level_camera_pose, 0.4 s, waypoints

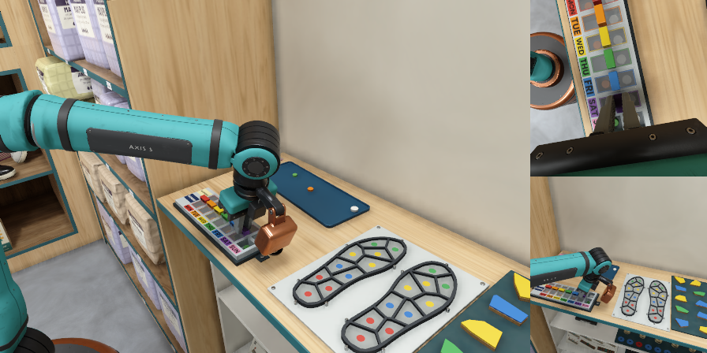R -83 486 711, -22 93 31, 81 0 58, 13. Camera 523, -3 46 89, 100 7 0
R479621428478593531581500558013

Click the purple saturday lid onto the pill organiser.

R479621428478593531581500558000
